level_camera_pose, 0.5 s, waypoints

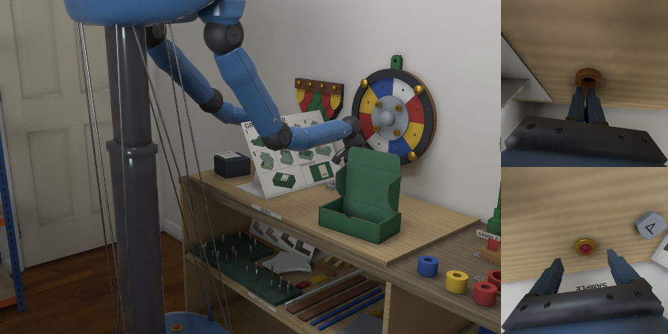R 410 594 1843, 29 93 24, -62 0 78, 82. L 167 649 2250, 45 87 22, -45 0 89, 9. Base. Camera 685, 0 29 96, 100 0 0
R603649711529593524438500578082 L542662812545587522455500589009 B500500500

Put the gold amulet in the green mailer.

L537651810545587523455500589000
